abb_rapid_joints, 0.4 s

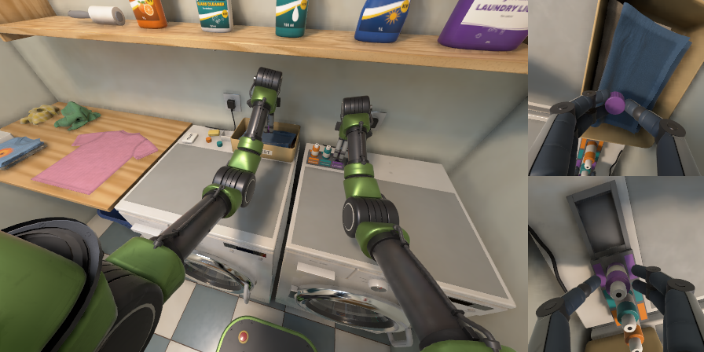R joints -10 60 57 -14 -82 -162, 799 -116 60, -4 -1 -100, -98 18 4, 42, tips 0 -30 145, 12 30 147, -12 30 146. L joints -4 61 68 -11 -85 -167, 804 194 127, 6 1 -100, 98 21 6, 16, tips 0 18 145, 12 -16 146, -12 -15 146. Torso joints 427. Base. Camera 113 22 583, 66 19 -73, 27 -96 0
T_ROB_R: MoveAbsJ [-10.4,60.2,57.0,-13.6,-81.7,-161.8], vmax, fine, tool0;
T_ROB_R: g_MoveTo 42.5;
T_ROB_R: Set_thumb [0.0,-30.0,145.3];
T_ROB_R: Set_index [11.5,29.6,146.9];
T_ROB_R: Set_middle [-11.5,29.6,146.2];
T_ROB_L: MoveAbsJ [-4.0,60.5,67.5,-11.0,-85.5,-167.3], vmax, fine, tool0;
T_ROB_L: g_MoveTo 16.4;
T_ROB_L: Set_thumb [0.0,17.9,144.8];
T_ROB_L: Set_index [11.5,-16.1,146.2];
T_ROB_L: Set_middle [-11.5,-15.0,146.3];
Set_torso [427.4];
Set_base [0.0,0.0,0.0];

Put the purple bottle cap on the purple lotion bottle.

T_ROB_R: MoveAbsJ [-10.4,61.5,57.3,-13.6,-83.2,-162.1], vmax, fine, tool0;
T_ROB_R: g_MoveTo 43.2;
T_ROB_R: Set_thumb [0.0,-31.0,145.3];
T_ROB_R: Set_index [11.5,29.7,146.9];
T_ROB_R: Set_middle [-11.5,29.7,146.1];
T_ROB_L: g_MoveTo 1.6;
T_ROB_L: Set_thumb [0.0,-0.7,137.3];
T_ROB_L: Set_index [11.5,2.0,138.2];
T_ROB_L: Set_middle [-11.5,0.6,139.6];
Set_base [0.0,0.1,0.0];
